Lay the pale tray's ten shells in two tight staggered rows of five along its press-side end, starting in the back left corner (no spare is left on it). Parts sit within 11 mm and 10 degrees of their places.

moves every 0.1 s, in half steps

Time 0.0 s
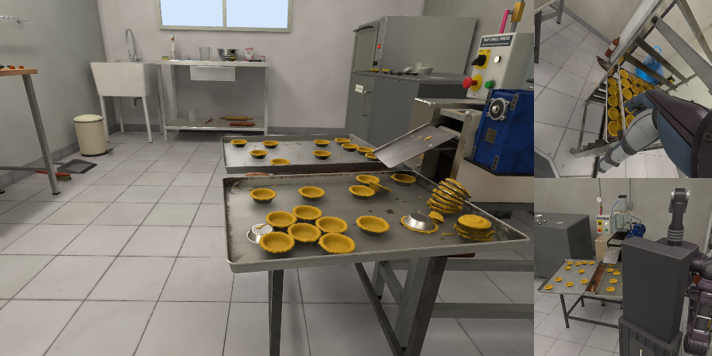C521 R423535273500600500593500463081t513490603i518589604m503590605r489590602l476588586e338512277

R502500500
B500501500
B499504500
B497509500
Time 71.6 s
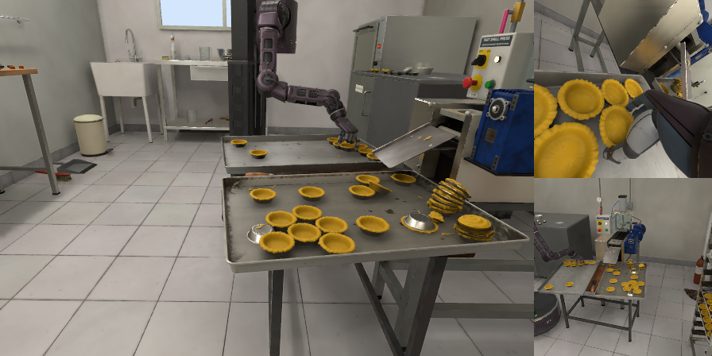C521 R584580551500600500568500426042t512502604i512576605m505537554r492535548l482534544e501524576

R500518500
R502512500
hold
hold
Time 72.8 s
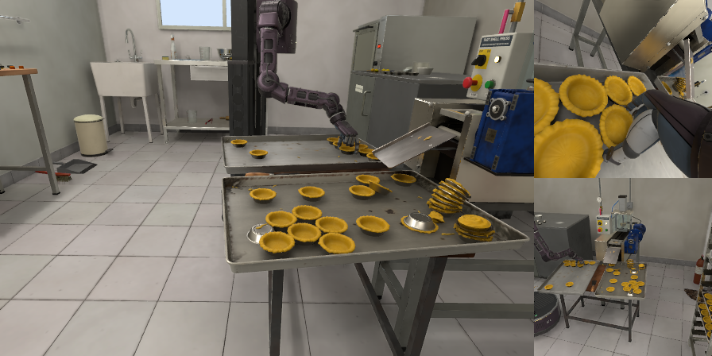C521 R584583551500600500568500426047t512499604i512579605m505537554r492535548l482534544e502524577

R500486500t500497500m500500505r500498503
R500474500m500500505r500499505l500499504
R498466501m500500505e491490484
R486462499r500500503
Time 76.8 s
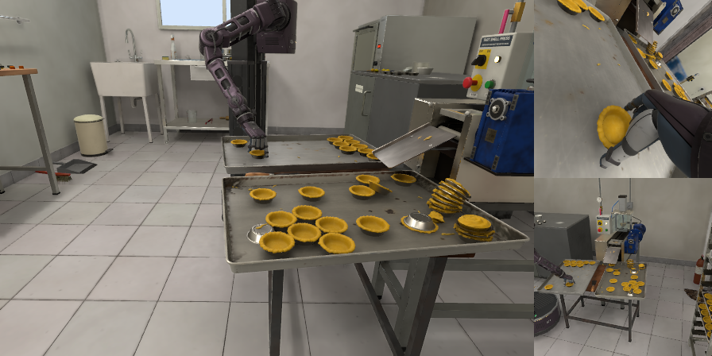C521 R494582529500600500575500434054t512494604i512585605m505537562r492534556l483533550e446487572

hold
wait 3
Rt500506500i500495500
R502500500t500512500i500489500
Rt500512500i500489500
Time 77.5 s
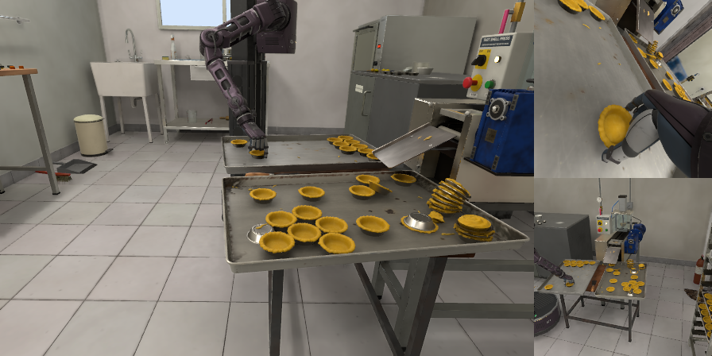C521 R494583529500600500575500434043t512501605i512578605m505537562r492534556l483533550e446487572

Rt500502500i500499500
R501500502t501504501i501496501m500500498r500500498l500500499
R501498502t501505501i501494501m500500497l500500498
R501494502t500508500i500492500r500500497
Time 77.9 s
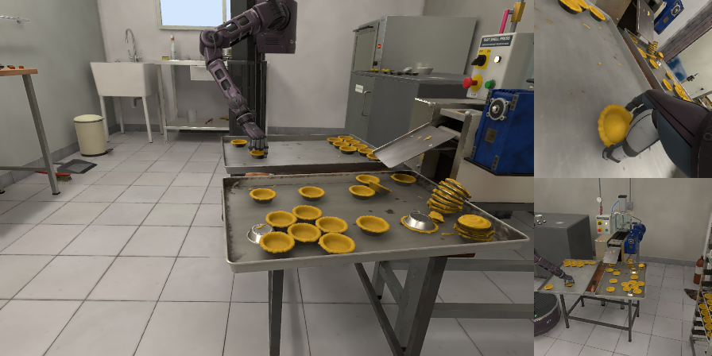C521 R494583529500600500575500434042t513502605i513577606m505537560r492534554l482533548e446487572

R502486500i500493500m500500497l500500498
R502472500m500500497r500500498l500500498
R504462501r500500498
R518462502m500500497r500500498l500500498
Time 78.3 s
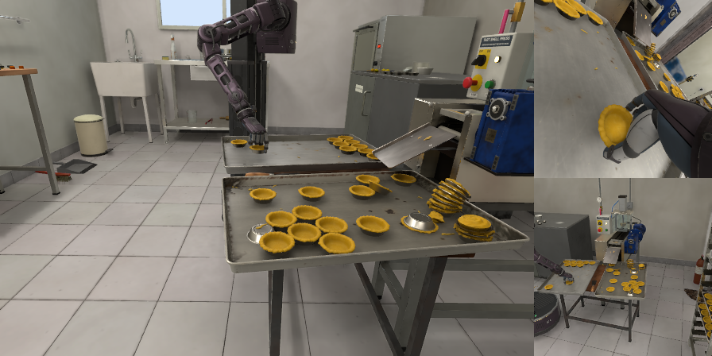C521 R494577529500600500575500434041t512503604i513576605m505537557r492534552l482533546e444483572

R536468502
R563478504500502500500r500500498l500501498
R585486505500504500500
R601492505500504500500
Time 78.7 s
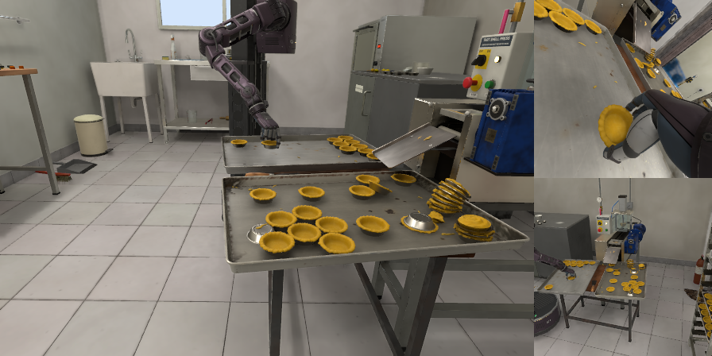C521 R508573529500600500574500432041t512503604i513576605m505537555r492534549l482534544e445486572

R608496504m500501499r499501499
R610498505500502500500
R612498505500504500500
R611498507
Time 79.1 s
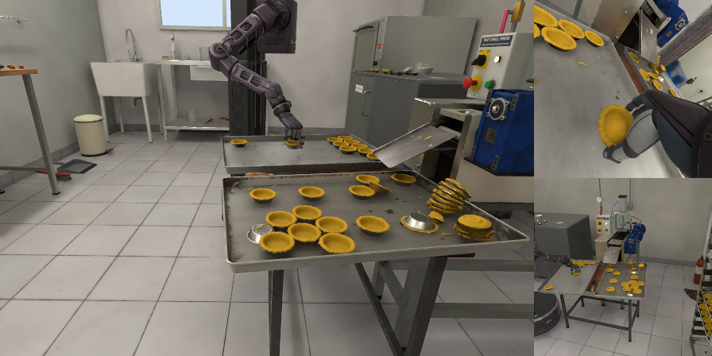C521 R530573530500600500572500431042t512503604i513576605m505538554r491535549l482534544e455498570

R611498507500502500500
R612500505500504500500
R610500505
R609498507500504500500
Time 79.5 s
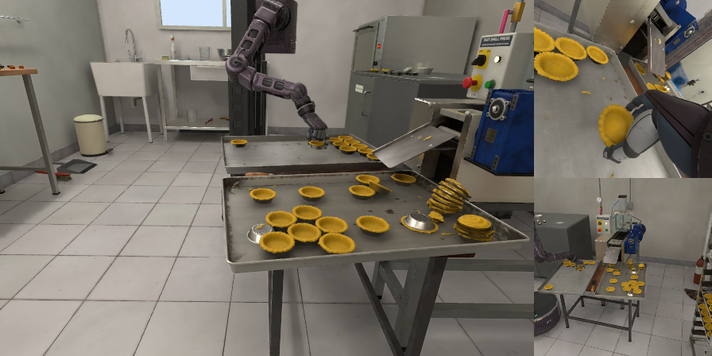C521 R552573531500600500571500429042t512503604i513576605m505538554r491535549l482534544e472510568

R609498507
R611498507500502498500
R610500505500502498500
R601504505500504500500
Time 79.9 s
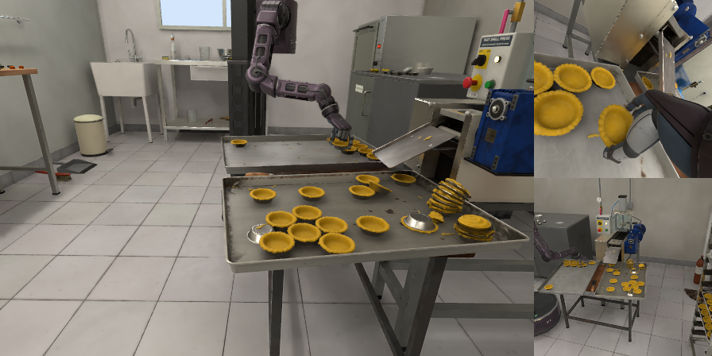C521 R575573532500600500569500428042t512503604i513576605m505538554r491535549l482534544e492518568

R589508506
R567512505498502500500
R544514504
R520510503
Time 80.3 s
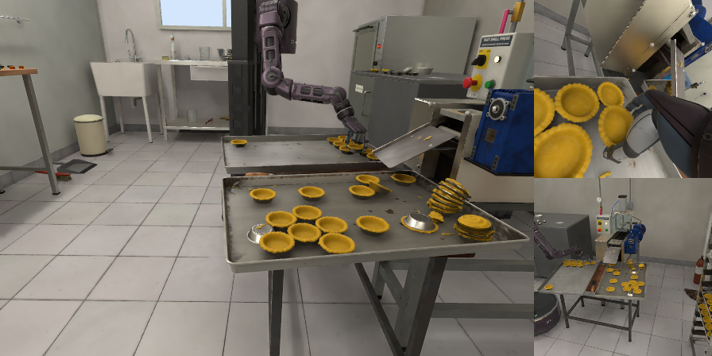C521 R587576533500600500568500427042t512503604i513576605m505538554r491535549l482534544e507520571

R506502501500502500500
hold
R500498502
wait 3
R498498501
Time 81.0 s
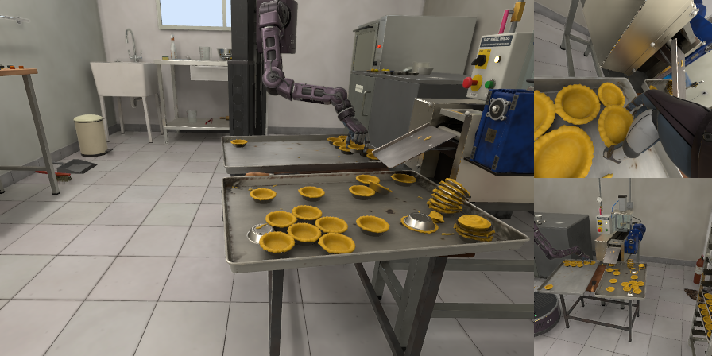C521 R587576533500600500568500426042t512503604i513576605m505538554r491535549l482534544e508521571

hold
hold
hold
R498514501
R498528500
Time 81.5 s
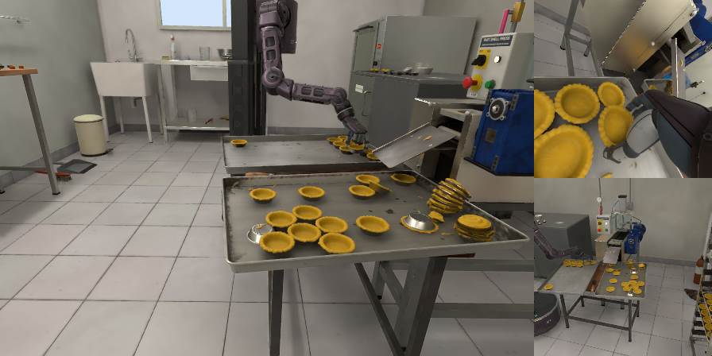C521 R587577533500600500567500426042t512503604i513576605m505538554r491535549l482534544e508521571

R498532501
R500522502
R500514502
R502508500
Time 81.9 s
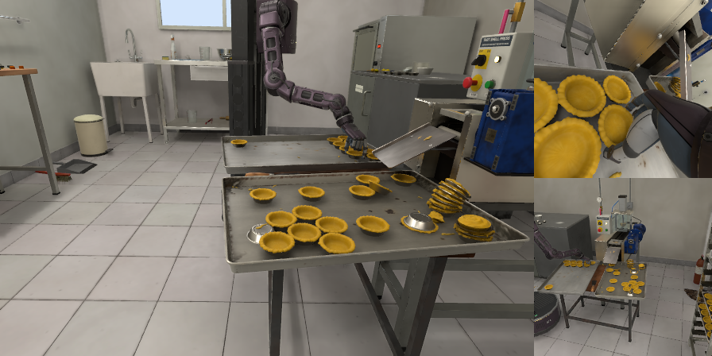C521 R587582533500600500568500426042t512503604i513576605m505538554r491535549l482534544e509522573

hold
hold
hold
R500500502t500503500i500497500
Rt499500500i500499500
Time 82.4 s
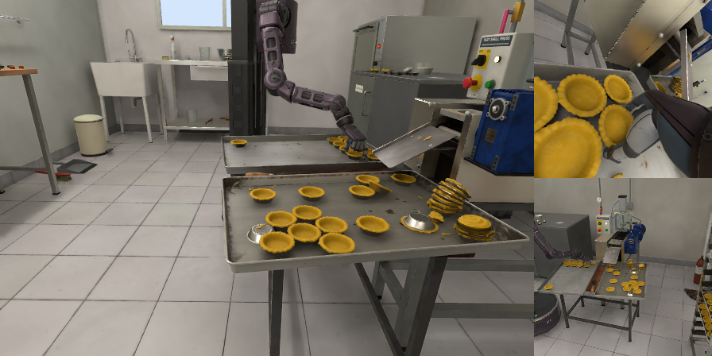C521 R587583533500600500568500426042t512503604i513576605m505538554r491535549l482534544e510522573

Rt500498500i500502500
Rt500496500i500504500
R500494500t500494500i500506500m500499502r500500502l500500501
R500486500m500499504r500500503l500498502
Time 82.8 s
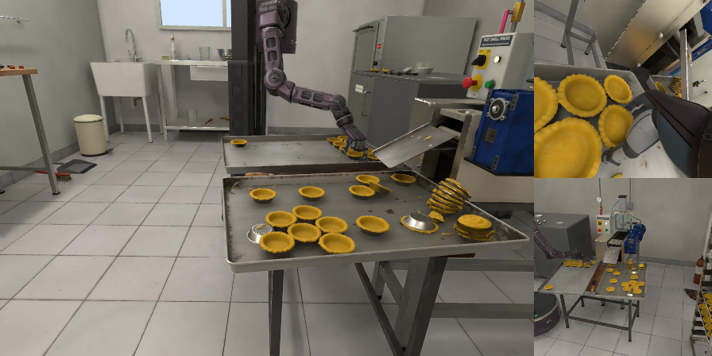C521 R587582533500600500568500426050t512497604i512582605m505537555r491535550l482534544e510522573

R500474500t500498500i500502500m500500505r500500503l500499504e489492487
R497464503m500500505r500500503
R484462507500498500500m500500504l501500503
R466468513500496500500m500499503r500500502
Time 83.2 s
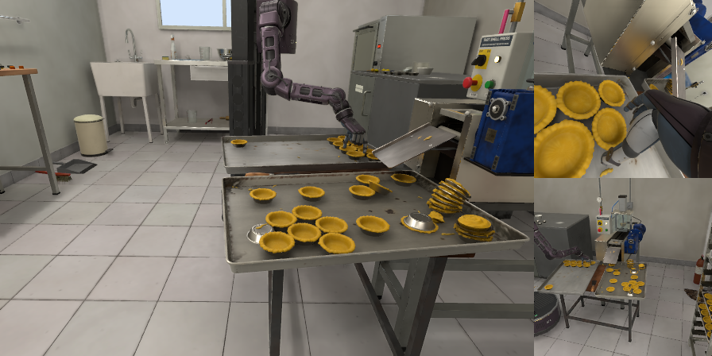C521 R585576534500600500568500427051t512497604i512583605m505537561r491535553l482533548e506520571

R439478517500496500500m500500502r500500502
R418486524500494500500l500500501
R403494529500494500500l500500501
R394498531500494500500r500499501
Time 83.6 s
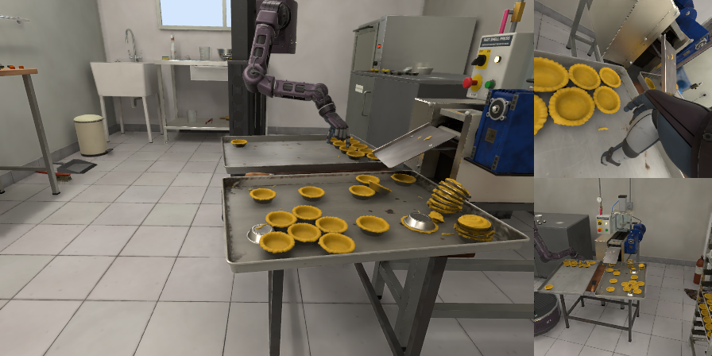C521 R568573538500600500571500429051t512497604i512583605m505537562r491535555l482533550e489518570

R392500532500494500500
R391500534500494500500
R391500534500494500500
R392500532500494502500
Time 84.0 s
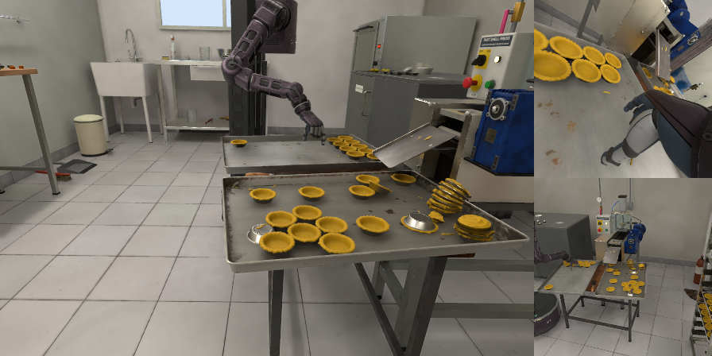C521 R545573545500600500574499433051t512497604i512583605m505537562r491534556l482533550e467511574

R392500532501494502500e411442522
R392502532502494500500e416438528
R390502532500494500500
R392502532500494500500
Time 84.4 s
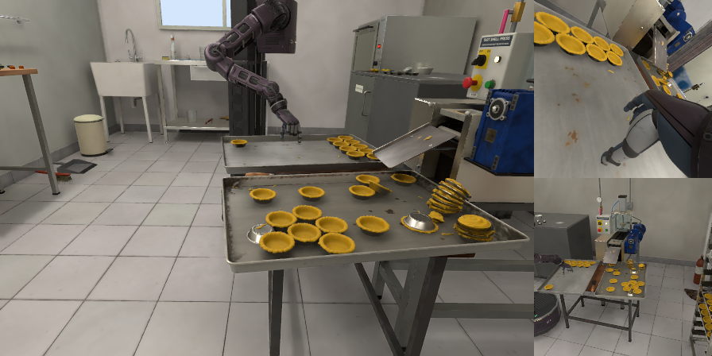C521 R523573551500600500577500436051t512497604i512583605m505537562r491534556l482533550e449499580

R392500532500494502500
R394500533500494502500
R409500528500494502500e455460559
R423502523e469492589
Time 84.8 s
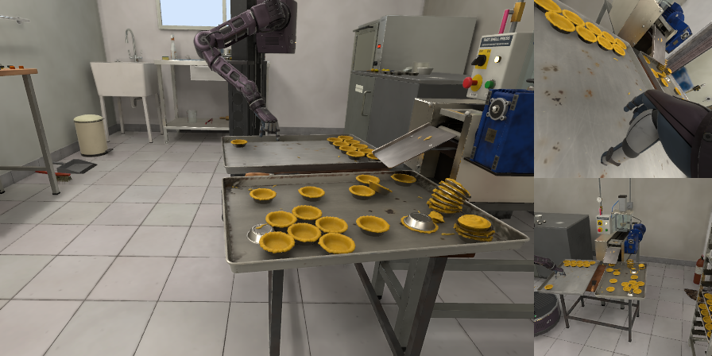C521 R502573557500600500579500439051t512497604i512583605m505537562r491534556l482533550e437488591

R432502519500496500500e482514611
R429500523500496500500e493518619
R424500526500494502500e501514611
R420502527500494502500e506510598
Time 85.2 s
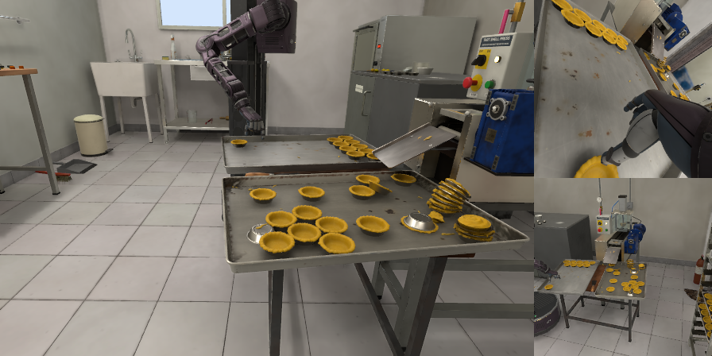C521 R487573561499600500581501441051t512497604i512583605m505537562r491534556l482533550e434490614

R418506526500494500500e509506576
R422508525500494500500e508502555
R442512519500494500500e505502532
R464512512500494500500
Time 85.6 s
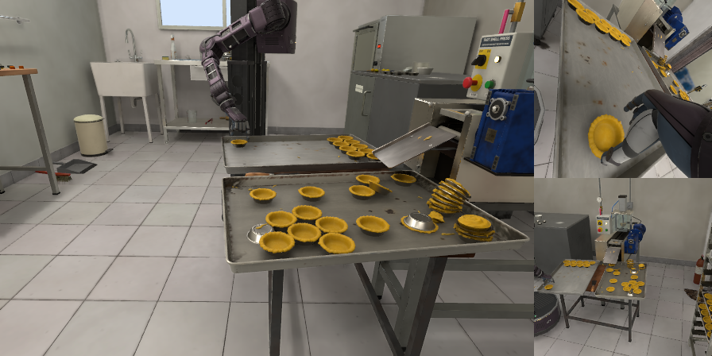C521 R472575566500600500583500444051t512497604i512583605m505537562r491534556l482533550e436491626

R485508505
hold
hold
hold
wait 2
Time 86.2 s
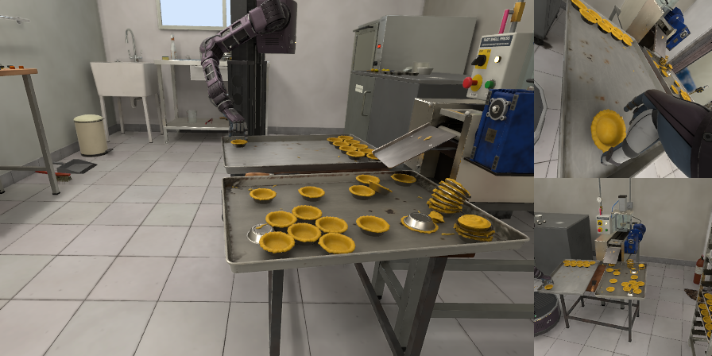C521 R471576566500600500583500445051t512497604i512583605m505537562r491534556l482533550e436491627

R504500501
hold
hold
hold
R504516501t500497500i500502500
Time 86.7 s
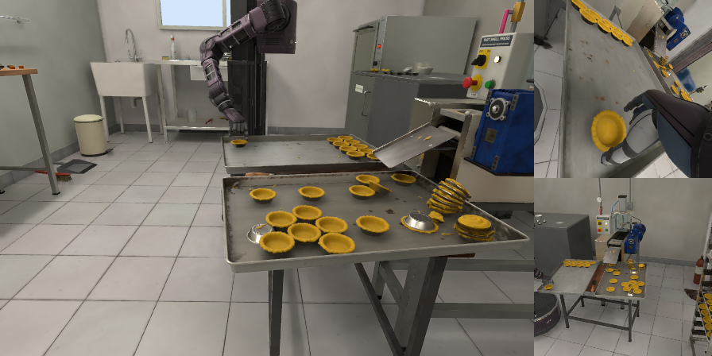C521 R471576566500600500584500445051t512497604i512583605m505537562r491534556l482533550e436492627

R504532501
R504534499
R504524501
hold
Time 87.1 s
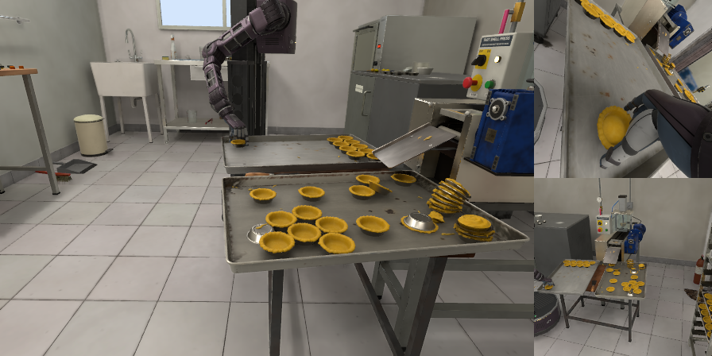C521 R472582566500600500584500445055t512494604i512585605m505537562r491534556l482533550e438496626

hold
hold
R502500500t500512500i500488500
R502502500
Rt500511500i500490500
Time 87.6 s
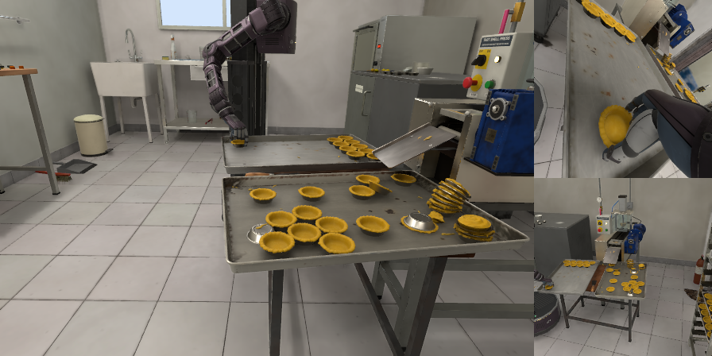C521 R472583566500600500584500445043t512501605i512576605m505537562r491534556l482533550e439496626

Rt500500501i500500501r500500499
Rt501503501i501496501m500500497r500500497l500500498
Rl501500498
R500494500t501507500i501493500
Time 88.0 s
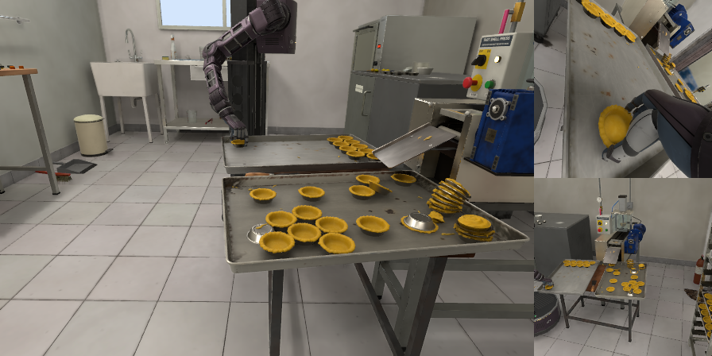C521 R472583566500600500584500445043t513501605i513576606m505537560r491534553l482533548e439497626

R500486500t500507500i500494500m500500497r500500498l501500498
R502472500r500500498
R504462501t500507500m500500497r500500498l500500498
R518462494m500500497r500500498l500500498
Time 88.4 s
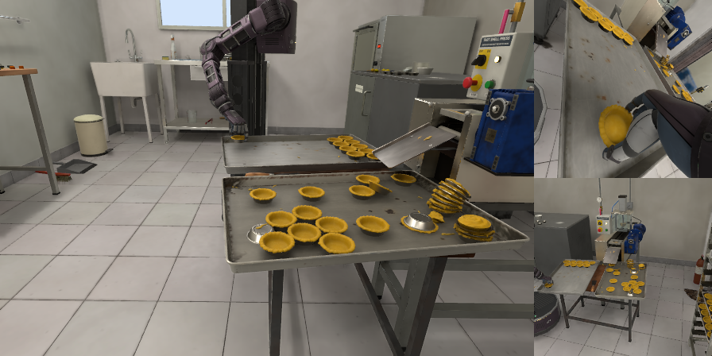C521 R472577566500600500583500445042t513502605i513576605m505537557r492534551l482533546e437493626

R534468487500498500500
R559476477500496500500
R579484467500496500500e510524465
R593492460500496500500i500493501m500500499r500501499l500501499e525548463
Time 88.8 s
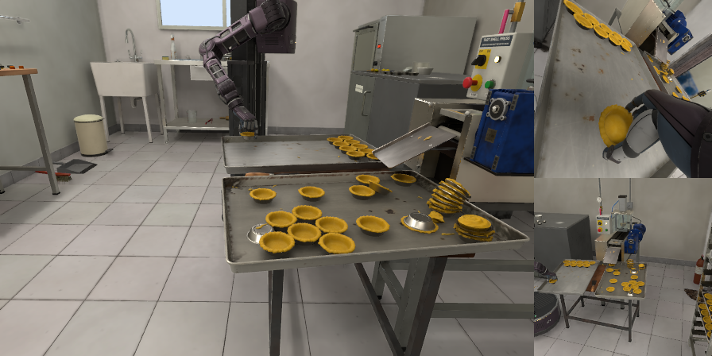C521 R485573560500600500585500447042t513502605i513576605m505537555r492533550l482533545e436493621

R600498458498496500500
R605498456498496500500
R605498456500496500500
R604498458r500501499l500501500
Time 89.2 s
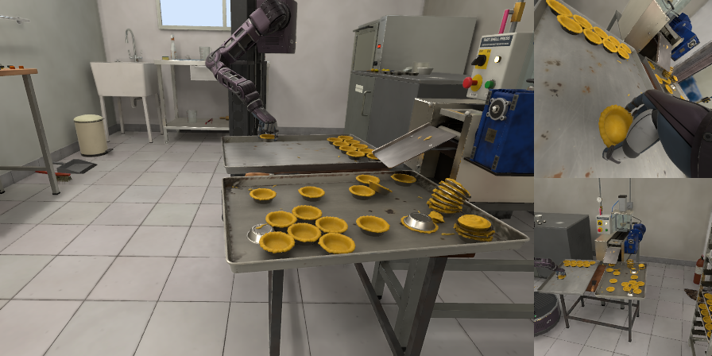C521 R505573551500600500586500449042t513502605i513576606m505537554r492534549l482534544e445506612

R605500456500496500500
R604500458e568556446
R604498458500496500500e574550445
R605498456500496500500e577544442
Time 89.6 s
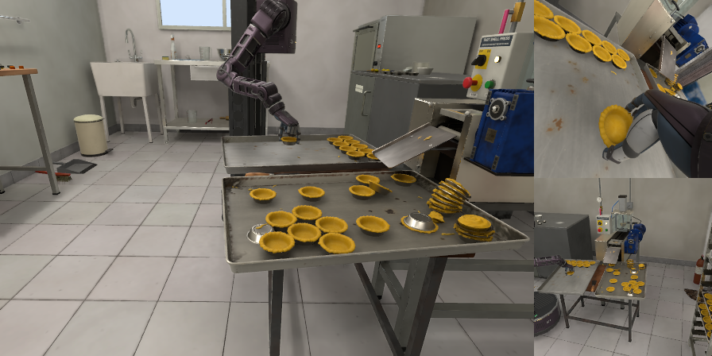C521 R527573543500600500588500452042t513502604i513576606m505537554r492535548l482535544e458517601

R603498456500496500500
R604500458498496500500
R604498458498496500500
R602498458500496500500
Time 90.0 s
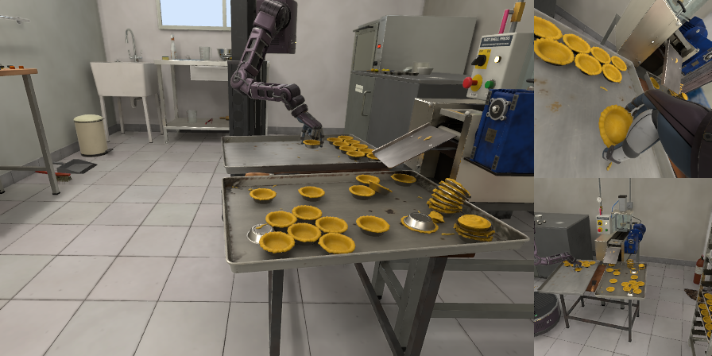C521 R548573534500600500589500454042t513502604i513576606m505537554r492535548l482535544e475523589

R602498458500496500500
R602498458500496500500
R602498458498496500500
R602498458498496500500e606490459
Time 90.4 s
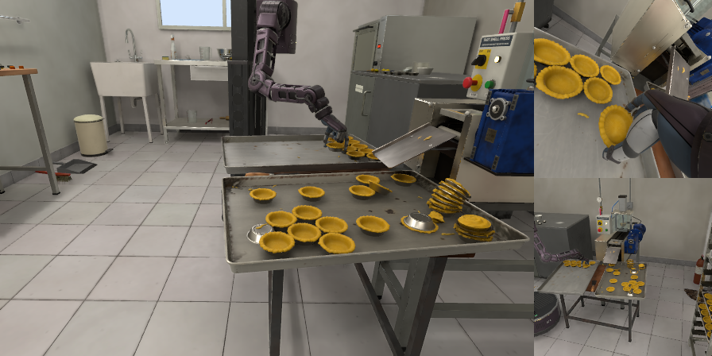C521 R568573524499600500590501457042t513502604i513576606m505537554r492535548l482535544e494524577

R602500458498496500500
R595504462500496500500
R584508466500496498500
R561512475499496498500
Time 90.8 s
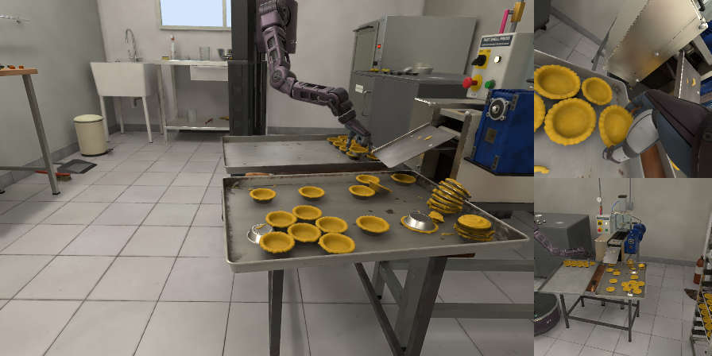C521 R587575517500600501591500459042t513502604i513576606m505537554r492535548l482535544e516519570

R539512484
R520508494
R506502499500500500500t499507501i501494500
hold
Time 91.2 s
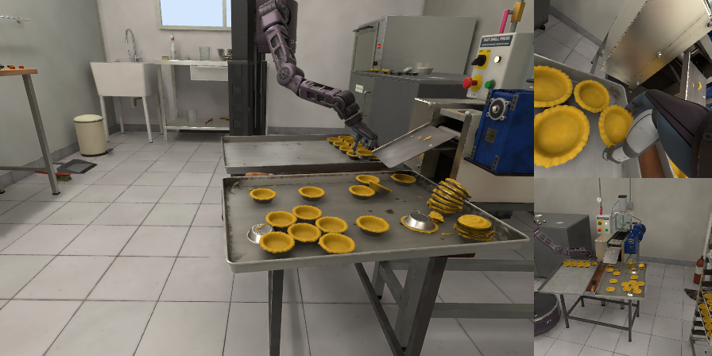C521 R591576515500600500592500460042t512502605i513576606m505537554r492535548l482535544e523515568

hold
hold
hold
hold
R497498503
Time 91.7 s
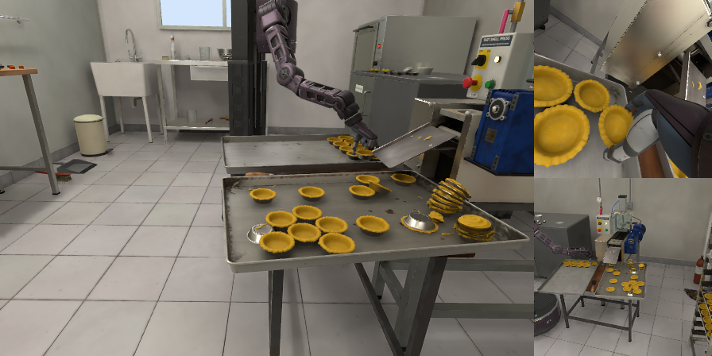C521 R591576515500600500592500460042t512502605i513576606m505537554r492535548l482535544e523515568

hold
Rt501506500i499494500
hold
hold
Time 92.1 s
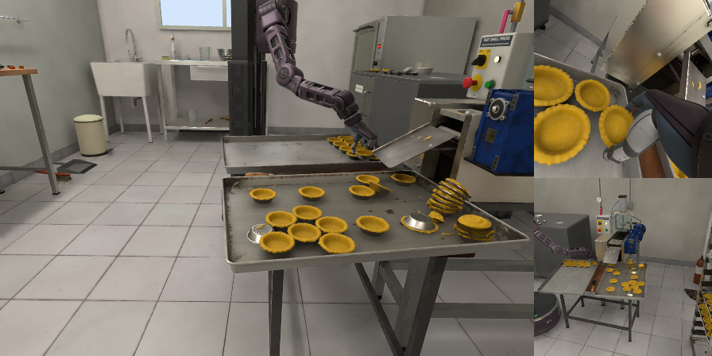C521 R590576515500600500592500460042t512502605i512576605m505537554r492535548l482535544e523516568

hold
R501512502
R501528502
R501530502
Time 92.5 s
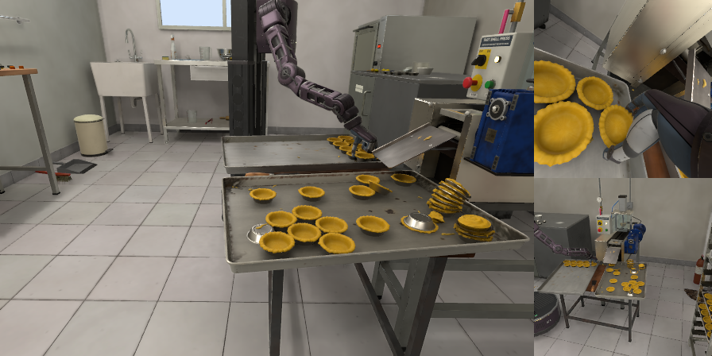C521 R590580515500600500592500460042t512502605i512576605m505537554r492535548l482535544e524515568

R500522502
R500512502
R500508502
hold
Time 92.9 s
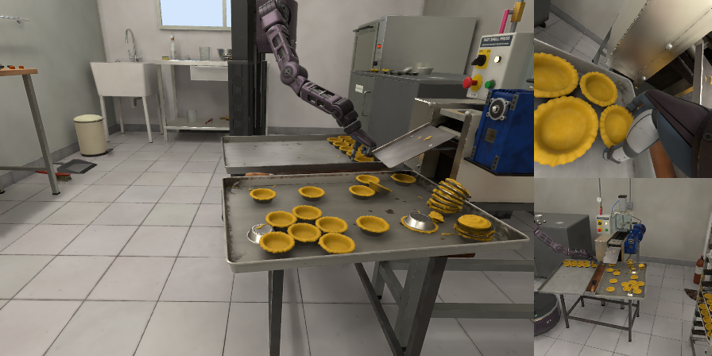C521 R591583515500600500592500460042t512502605i512576605m505537554r492535548l482535544e527514568

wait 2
Rt500503500i500497500
R500500502t500499500i500499500
Rt500498500i500502500
Rt500496500i500504500
R500494502t500495500i500507500m500500502r500500502l500500501
R498486501m500500505r500499504
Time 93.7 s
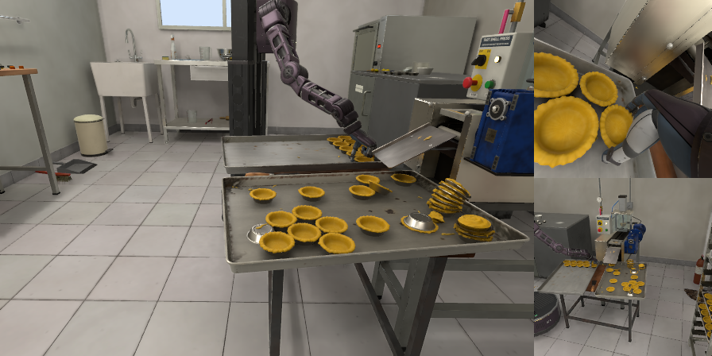C521 R591583515500600500592500460048t512498604i512580605m505537554r492535549l482535544e527514568

R498472501t500499500i500503500m500499506l501498503
R497462503m500500505r500500502l501498503
R493462511m500500504r500500502l500499502
R485466521i501499500l500500501
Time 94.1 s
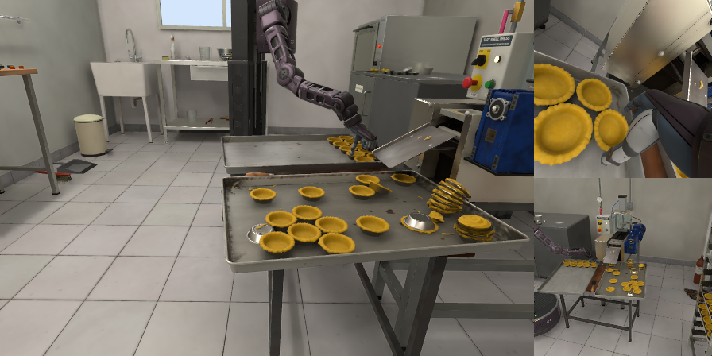C521 R590577516500600500592500460051t512497604i512583605m505536561r492534552l482533547e522516569

R475468537r500500502l500500501
R464464551
R457458562r500500502l500500501
R454452565l500500502
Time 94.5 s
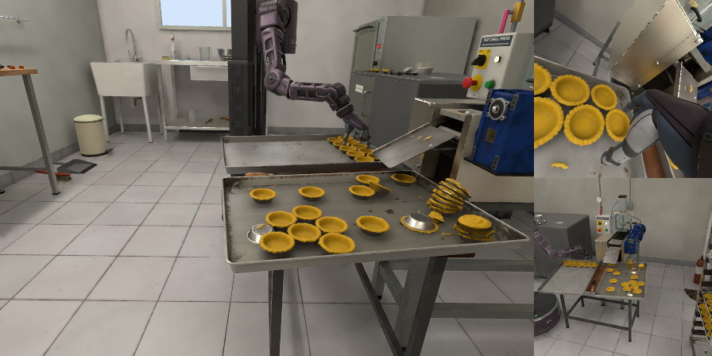C521 R583569525500600500592500460050t512497604i513582605m505537562r492534554l482533548e509522574

R454448567e434520536
R454448567e440516535
R457452562
R461456553e447502514
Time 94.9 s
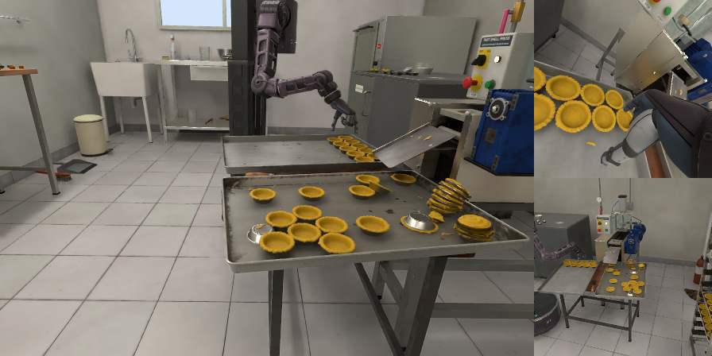C521 R574559538500600499592500460050t512497604i513582605m505537562r492534555l482533550e496526581

R470468540e455494500
R481480528e467490492
R492490515
hold
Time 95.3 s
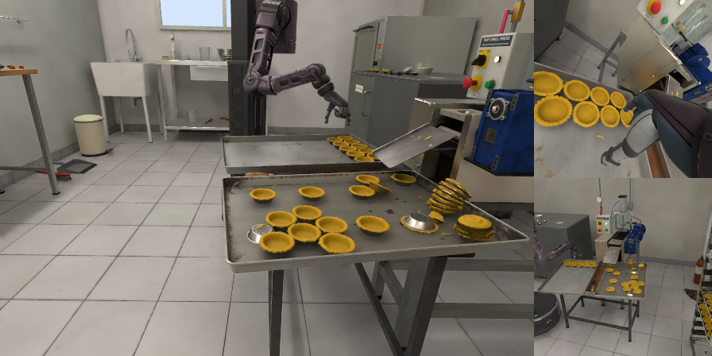C521 R569554544500600500592500460050t512497604i513582605m505537562r492534555l482533550e489524581

hold
hold
hold
hold
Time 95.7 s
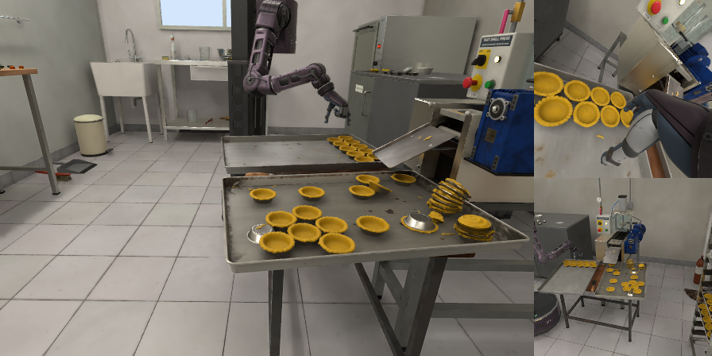C521 R569554544500600500592500460050t512497604i513582605m505537562r492534555l482533550e489524581

R502500500
hold
hold
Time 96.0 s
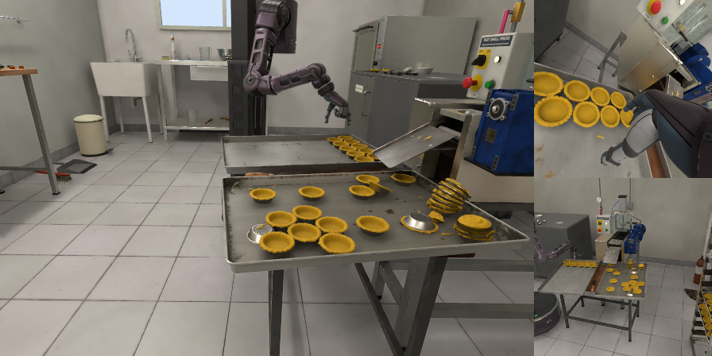C521 R569554544500600500592500460050t512497604i513582605m505537562r492534555l482533550e489524581

hold
hold
hold
hold
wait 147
done
